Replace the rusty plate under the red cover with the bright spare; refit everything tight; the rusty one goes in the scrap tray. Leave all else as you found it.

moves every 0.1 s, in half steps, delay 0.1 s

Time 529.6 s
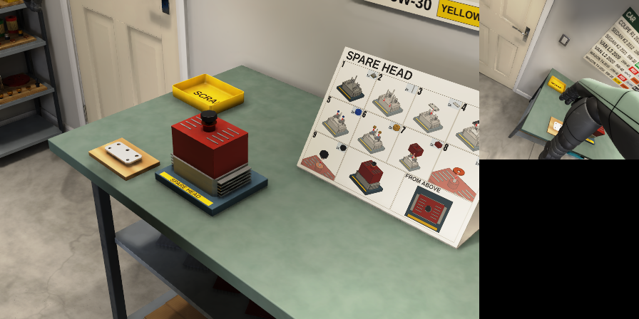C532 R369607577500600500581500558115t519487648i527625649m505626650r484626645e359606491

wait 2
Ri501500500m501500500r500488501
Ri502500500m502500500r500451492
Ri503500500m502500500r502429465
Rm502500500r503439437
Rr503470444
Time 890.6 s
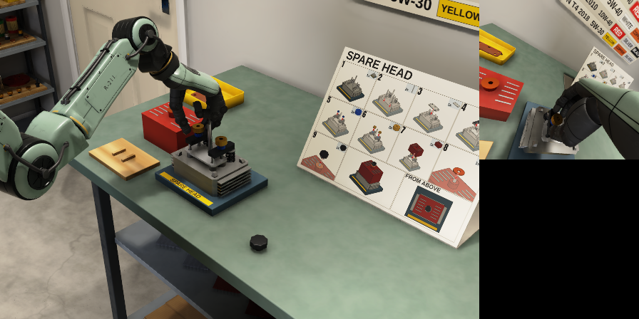C532 R477663544500600499585500552029t519532648i531580650m508580650r487548576e411635456

R501502498502430501500r500500503
R501500498502430501500
R501500498502430501500
R504498499502430499500
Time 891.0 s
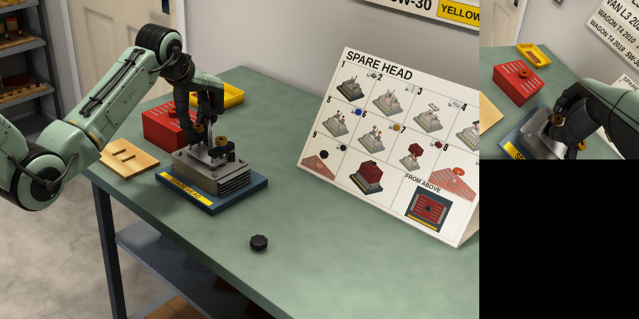C532 R477664544500600500546500589029t519532648i531580650m508580650r487548579e416635452

R504498499500430500500
R502500499501428502500t500501500i500499500m500498500
R502500499501426502500t500504500i500496500m500495500
R502500499501430502500
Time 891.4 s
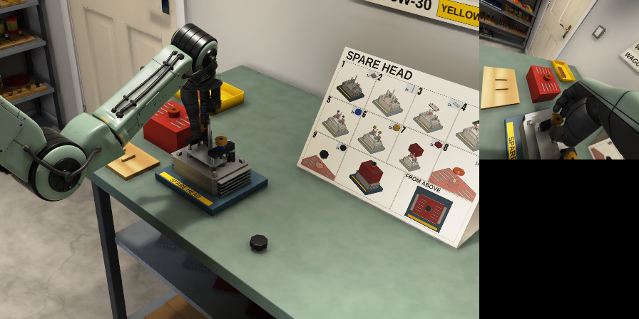C532 R477664544501600500493500600027t519533648i531579650m508578650r487548579e426629455

R502498499501456502500t500504500i500496500m500496500
R499498498501488502500t500503500i500497500
R498500499501530502500t501506498i499497499m500497498r500500499
R498500499500562500500t502515496i498494498m499493497r500500496
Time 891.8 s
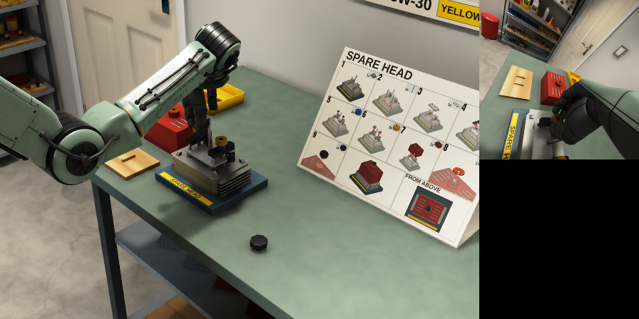C532 R478664544500600500484500599020t519536648i531576650m508575650r487548579e429627456

R498500499500572500500t502518494i498492497m499491496
R496500501500574500500t503519494i499491497m499491496r500500496
R496498501500574500500t503520493i499489497m500490496r500500497
R496498501499570498500r500500497
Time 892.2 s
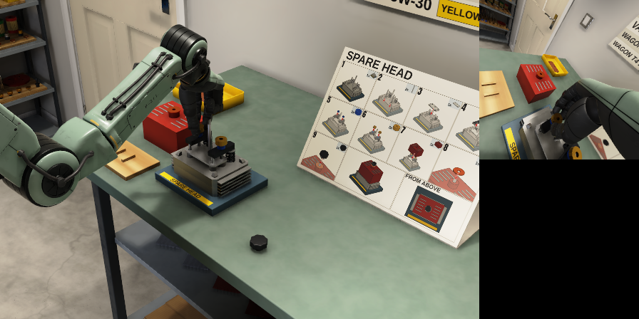C532 R477664544499600500539500592016t519539647i531575649m508574649r487548574e418634452

R497498503499570498500t503521493i498489497m500489496r500501497
R497498503499570498500r500501497
R499498502499570498500
R499498502500570500500t503520493m500490496r500501497
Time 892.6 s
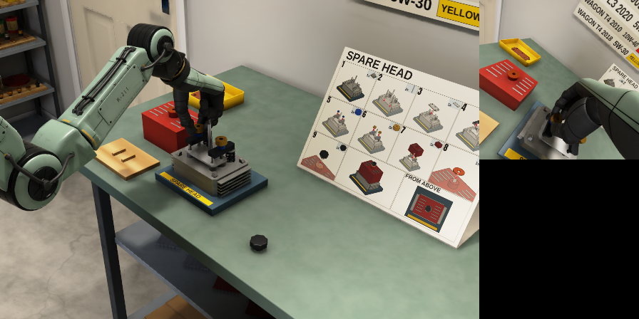C532 R477664544500600500580500560016t519539648i531575649m508573649r487549571e412635454

R497498503500570500500t503519494i498490497m500491497
R497498505498572499500
R499500504498576499500t503517495m499492497r500501498
R499498504499568498500t502511497i499494498m499495498r500501499
